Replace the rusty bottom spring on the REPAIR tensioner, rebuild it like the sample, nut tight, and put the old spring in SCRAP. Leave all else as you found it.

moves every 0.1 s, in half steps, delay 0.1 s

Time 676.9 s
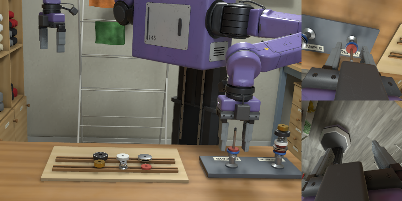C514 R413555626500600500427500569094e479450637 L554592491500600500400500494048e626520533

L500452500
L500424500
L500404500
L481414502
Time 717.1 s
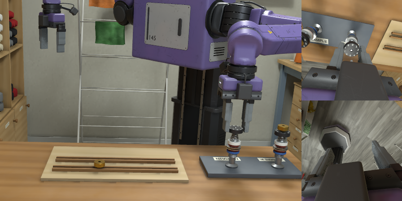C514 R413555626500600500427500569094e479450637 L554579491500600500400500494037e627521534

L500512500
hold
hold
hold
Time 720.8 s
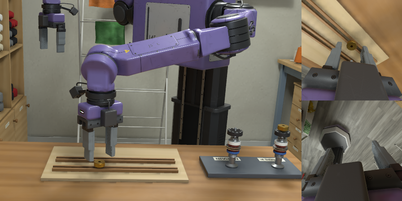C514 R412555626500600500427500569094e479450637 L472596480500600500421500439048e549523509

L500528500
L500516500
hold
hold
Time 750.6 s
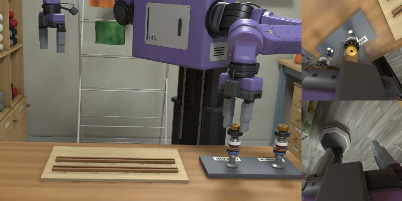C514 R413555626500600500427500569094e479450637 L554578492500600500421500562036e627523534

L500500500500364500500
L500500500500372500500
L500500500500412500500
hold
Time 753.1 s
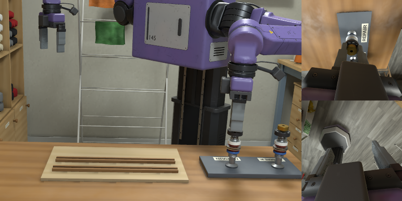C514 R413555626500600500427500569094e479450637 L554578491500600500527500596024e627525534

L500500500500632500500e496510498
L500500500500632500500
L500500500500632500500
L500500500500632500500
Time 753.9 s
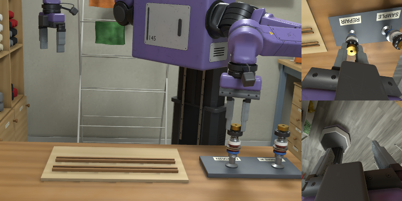C514 R413555626500600500427500569094e479450637 L554579491500600500594500467024e626527534

L502500501500554500500
L502500501500538500500
L500500500500532500500
L500500500500522500500
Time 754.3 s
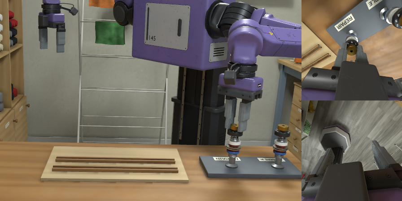C514 R412555626500600500427500569094e479450637 L554579491500600500574500433024e626528535

hold
hold
hold
L502500501500502500540
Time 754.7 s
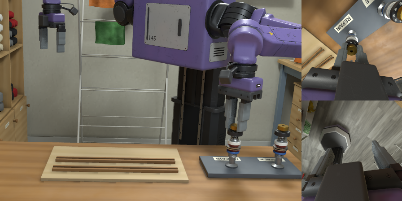C514 R413555626500600500427500569094e479450637 L554579491500600500568500427024e626528534

L502500501500502500540
L500500500500502500540
L499500502500500500530
hold
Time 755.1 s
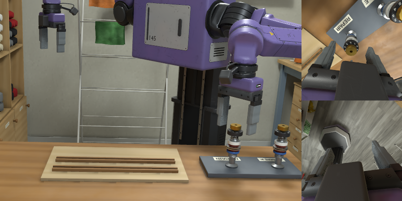C514 R413555626500600500427500569094e479450637 L554579491500600500568500426075e626528535

hold
L500498500
L500496500
L500480500
L500454500
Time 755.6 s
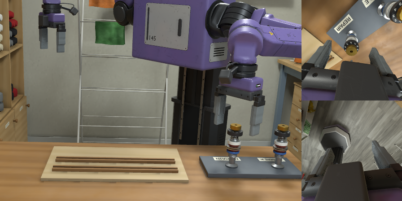C514 R413555626500600500427500569094e479450637 L554579492500600500568500427094e626528535

L501424507
L502398519
L505386540
L509388560
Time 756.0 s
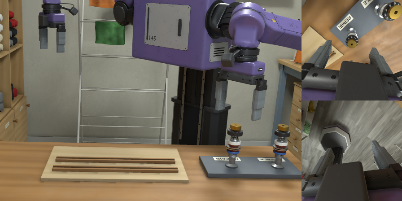C514 R413555626500600500427500569094e479450637 L555567493500600500568500427094e626527534

L512402568
L511422561
L508446544
hold
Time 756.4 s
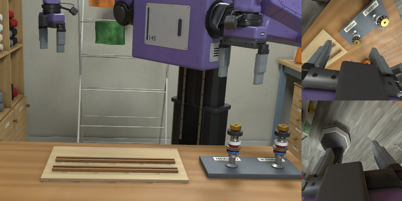C514 R413555626500600500427500569094e479450637 L556548503499600500568500427094e627525536

hold
hold
L500500500
hold
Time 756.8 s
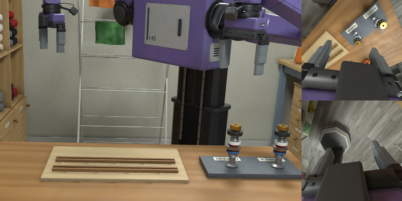C514 R413555626500600500427500569094e479450637 L557545506500600500568500427094e628524536

hold
hold
hold
hold
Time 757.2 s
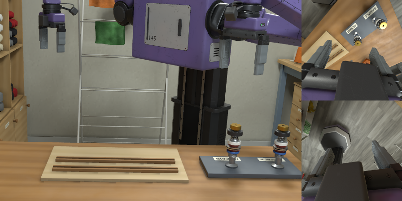C514 R413555626500600500427500569094e479450637 L557545506500600500568500427094e628524536

hold
hold
hold
hold
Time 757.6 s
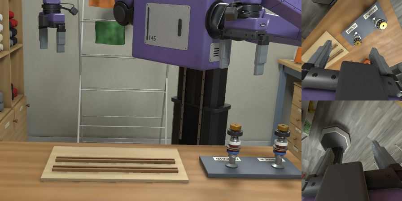C514 R413555626500600500427500569094e479450637 L557545506500600500568500427094e628524536

done
